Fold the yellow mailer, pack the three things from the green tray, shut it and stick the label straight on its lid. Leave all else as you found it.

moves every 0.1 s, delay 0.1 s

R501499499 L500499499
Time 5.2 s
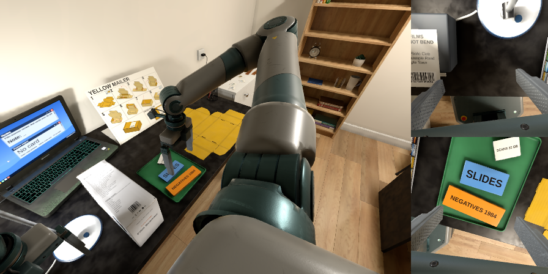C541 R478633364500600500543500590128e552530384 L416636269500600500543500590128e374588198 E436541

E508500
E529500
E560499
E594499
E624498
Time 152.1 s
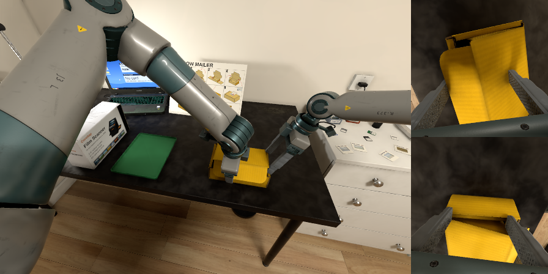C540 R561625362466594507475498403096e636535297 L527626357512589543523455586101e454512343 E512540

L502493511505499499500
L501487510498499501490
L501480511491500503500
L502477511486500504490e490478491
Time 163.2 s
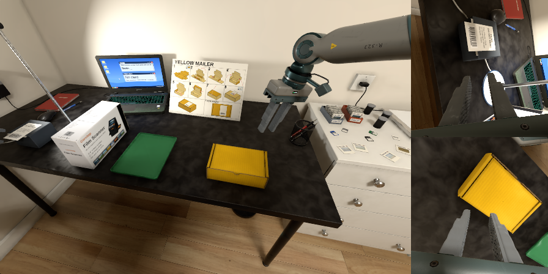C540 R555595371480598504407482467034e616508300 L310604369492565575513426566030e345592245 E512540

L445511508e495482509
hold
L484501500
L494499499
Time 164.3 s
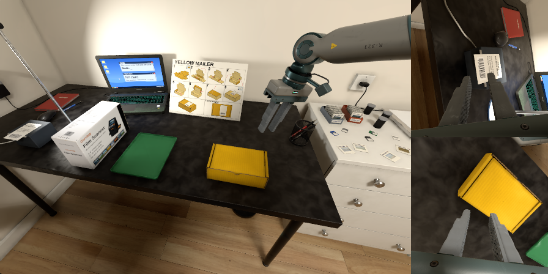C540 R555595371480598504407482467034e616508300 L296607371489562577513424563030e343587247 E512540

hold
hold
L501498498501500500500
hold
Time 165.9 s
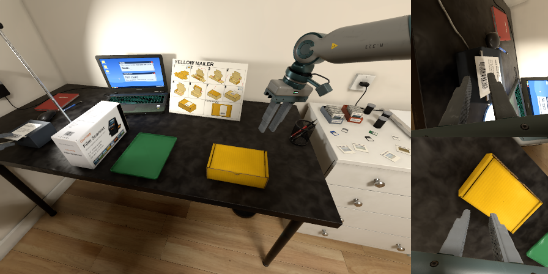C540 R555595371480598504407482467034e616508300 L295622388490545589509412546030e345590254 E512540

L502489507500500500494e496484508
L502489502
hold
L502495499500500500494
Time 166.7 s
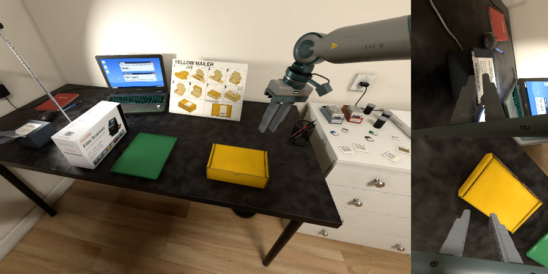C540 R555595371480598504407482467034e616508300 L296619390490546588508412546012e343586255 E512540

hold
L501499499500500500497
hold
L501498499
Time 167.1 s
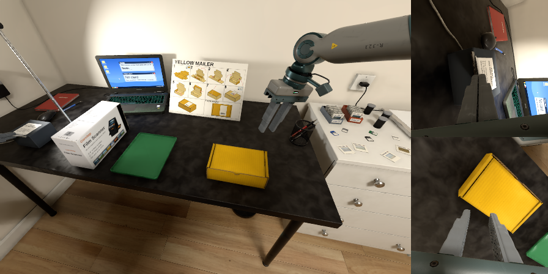C540 R555595371480598504407482467034e616508300 L296619390490545589508412546000e344586256 E512540

hold
hold
L500486496e498492497
L500475492e494483494
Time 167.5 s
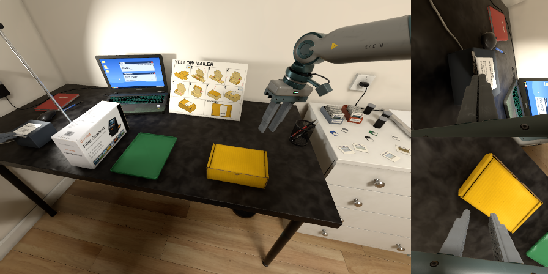C540 R555595371480598504407482467034e616508300 L296619390491546589509412546000e343585255 E512540

L500463483499500501500
R501499498 L503457474497500501500
L513452470496500501500
L525449469496500501500e497494471
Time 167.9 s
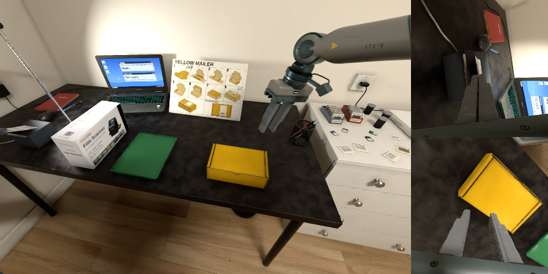C540 R555595371480598504407482467034e616508300 L296607384490548587509413548000e341580249 E512540

L540447474e499499472
L553446478498500501500e500501476
L561446483e500500482
L566446485e499496488
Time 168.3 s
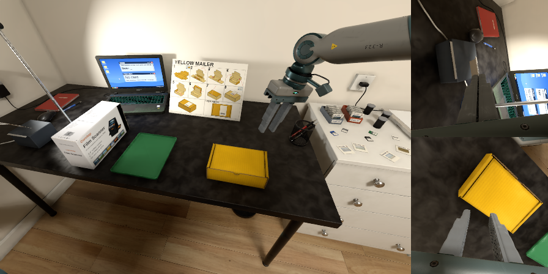C540 R555595371480598504407482467034e616508300 L310592377490550586510415551000e341580241 E512540

L568447486e499496494
L569449486e499495499
L571452487e499494505
L574456489e498490511
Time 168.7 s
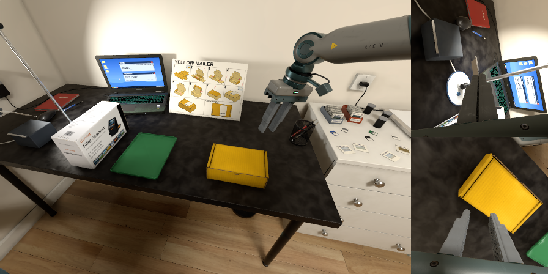C540 R555595371480598504407482467034e616508300 L328578374489550586510415551000e341579239 E512540

L578462492499501500500e497486517
L581468495e497483524
L583476498498501500500
L584484500
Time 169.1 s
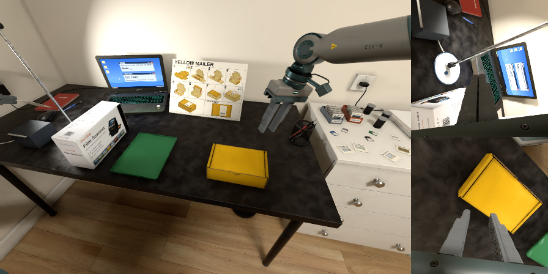C540 R555595371480598504407482467034e616508300 L354566372489551585510415552000e340574244 E512540

L585492503498500500500
L586499505498500500500
L586504508497501500500
L585507509
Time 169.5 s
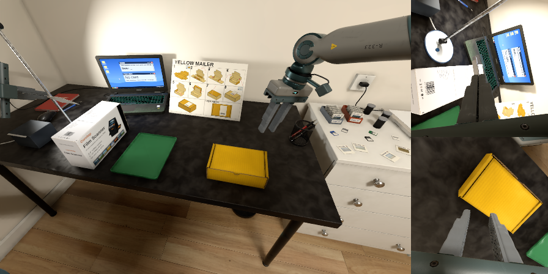C540 R555595371480598504407482467034e616508300 L380565374489553584510416554000e339564257 E512540

L585509509497501500500
L585510509
L585510509498501500500e527452574
L585510510498501501500e535450578
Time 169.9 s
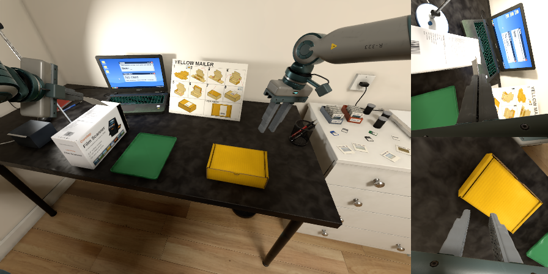C540 R555595371480598504407482467034e616508300 L406568378489555583511418556000e344550277 E512540

L584509510498500501500e543449580
L585509509497500501500e553451582
L585510508e561456580
L585510506497501500500e566462575
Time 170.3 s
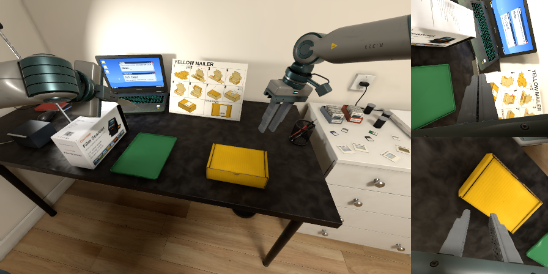C540 R555595371480598504407482467034e616508300 L431571382489557581511420558000e358535301 E512540

L585512503e573467571
L585513500498501500500e579468565
L585515496498500500500e584472561
L584517492e588480556
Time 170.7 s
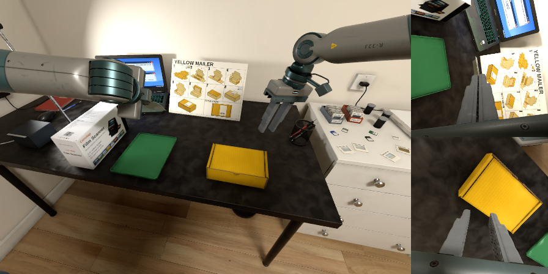C540 R555595371480598504407482467034e616507300 L454575383489559580512421560000e374527318 E512540

L583518488e590489551
L581520484501501500500e592494544
L580521480
L579523475502501499500e596500531
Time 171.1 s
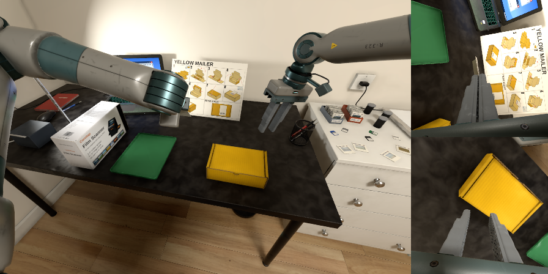C540 R554595370480598504407482467034e615507300 L479581380489559580512421561000e401521334 E512540

L578525471e601491521
L576526469502500499500e604487512
L574526467502500500500e607483502
L573526467502500500500e605490496
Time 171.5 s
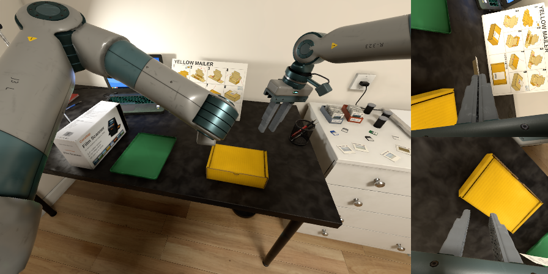C540 R554595370480598504407482467034e615507300 L502588372489558581511420559000e431518343 E512540

L573526467502501500500e603491488
L572526467502501499500e597502485
L566524470e583510485
L557521473501500499500
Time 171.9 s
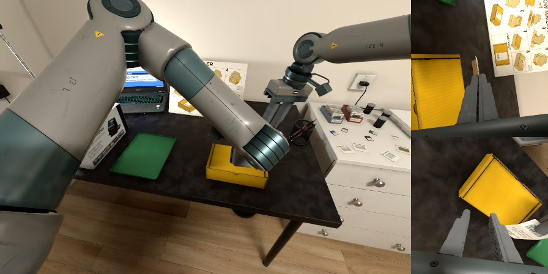C540 R554595370480598504407482467034e615507300 L525597363489556582512419557000e463515341 E512540

L539514481
hold
hold
hold
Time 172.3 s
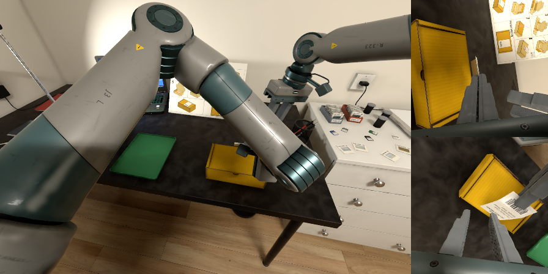C540 R554595370480598504407482467034e615507300 L537601358489555583511418556000e481519338 E512540

L500500499
hold
R499500499500501500500 L500501499
R495503501499505498500 L499511500500501500500
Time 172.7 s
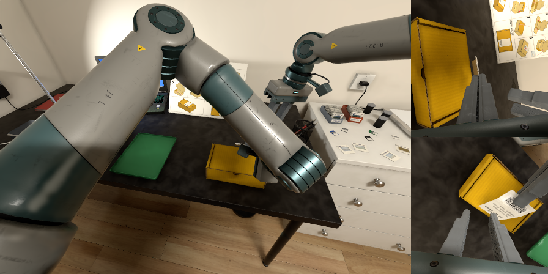C540 R554595370480598504407482467034e615507300 L538601358490555583511418556000e482520337 E512540

R490507503498510496500 L499522500
R484511506497516494500 L499529497
R481515507496520493500e468502520 L498529494
R478517508496523492500e463504522 L497527490500501500500
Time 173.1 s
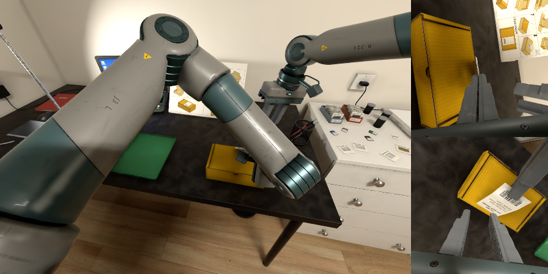C540 R552598372484599504404485478034e611507302 L538608358490556583512418556000e483523338 E512540

R478518507496524491500e460506523 L497524489
R477518507496524491500e460509523 L497523489
R479517507496523491500e464513522 L497521491
R481514506497520493500e469514519 L498518493
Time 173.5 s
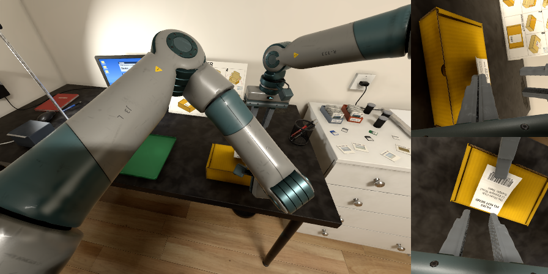C540 R544604374495600501400495506034e597508309 L537616354491556583512418556000e487531339 E512540

R485511505498516494500 L498516495
L499510496
hold
R497500499500502499500
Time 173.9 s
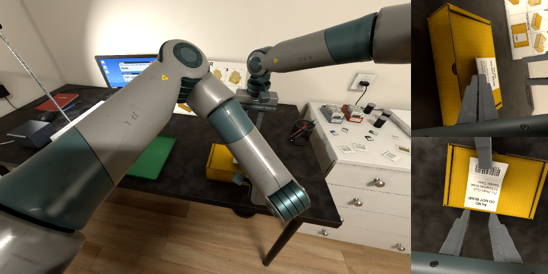C540 R541607376500600500402500519034e591510312 L537620353491556583512418556000e488534339 E512540

hold
R499499499
hold
hold
hold
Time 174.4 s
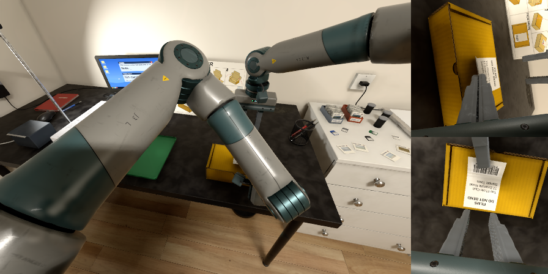C540 R541607376500600500402500521034e590510313 L537621353491556583512418556000e488534339 E512540

L499500499
R499499500 L498500499
hold
hold
hold
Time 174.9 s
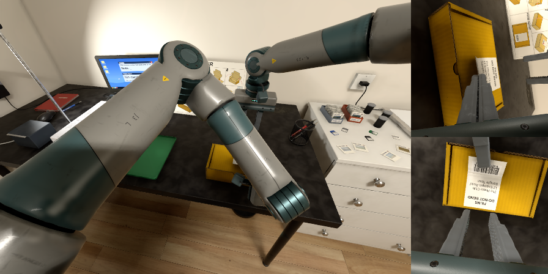C540 R541607376500600500402500520034e590510313 L537621353491556583512418556000e488534339 E512540

R498516494
R497532490e506521508
R497544488e510531511
R497545489e509532511
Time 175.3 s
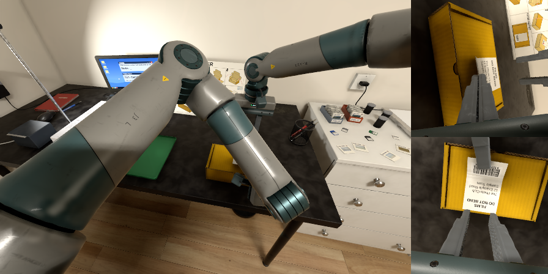C540 R540612374500600500402501520034e590512314 L537621353491556583512418556000e488534339 E512540

R498538492e505526509
R498529494e501519507 L499498499501500500509
R499517497e499513505 L499496498
R499508498e499508503 L498494496
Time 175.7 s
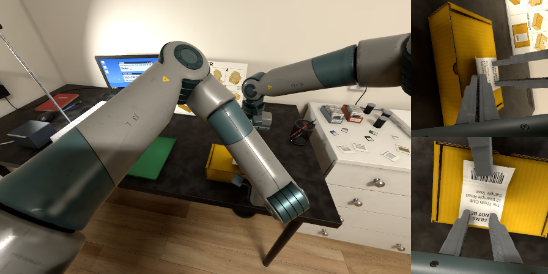C540 R540624372500600500402500521034e593520316 L536621353491555583512418556009e488534339 E512540

Re499506502 L497493487500503498500
L495492479498505496500
L494486477491506496500
L493477480483506497500
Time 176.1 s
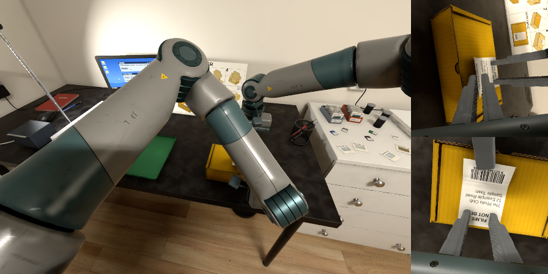C540 R540624373500600500402500521034e593520317 L536618348496557582512419557009e487532340 E512540

L489465490473504499500
L483457499466504500500
L469458513465504500500
R499503499 L454463525467504500540e385480509
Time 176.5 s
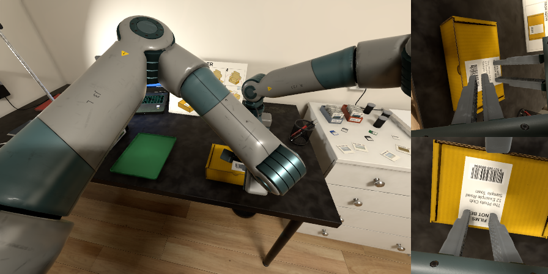C540 R540624373500600501402500521034e593520317 L532609346498576565514436575009e472524343 E512540

R499498499 L442470534471503500540
R498492496 L436475538474503500540
R495490481 L433477539475502500516
R492492466 L432477539476502501500
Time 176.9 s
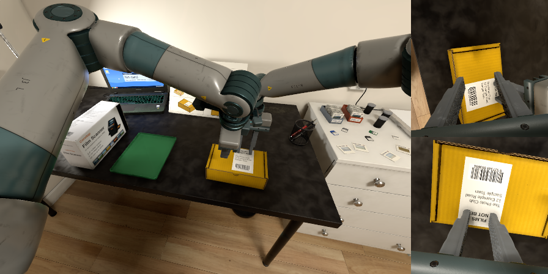C540 R540624372500600500402500521034e593520316 L516600356500592538517462591060e438519344 E512540

R493501466 L432477538476502501500
R496510476 L434477537477503501500
R499512489 L441480534479502501500e460510491
R500507496 L450483530482502501500
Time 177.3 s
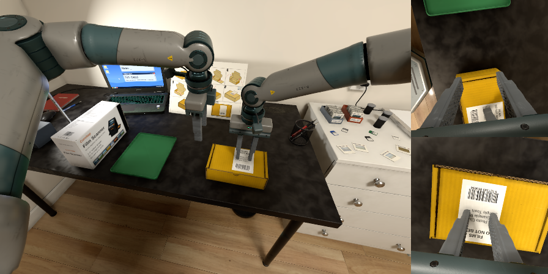C540 R538625363500600500402500520034e595516314 L493593369500599511519490598060e411524340 E512540

R500497498 L467488519
R500491495 L482493510494501501500
R497489481
R493491466
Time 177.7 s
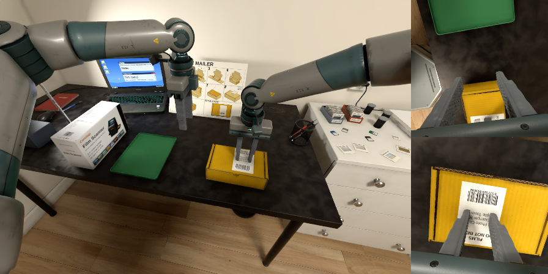C540 R538623361500600500402500521034e595515313 L484590374500600500521500598060e407525338 E512540

R493501466
R495510477e498499500
R498512490e498505503
Re498506503
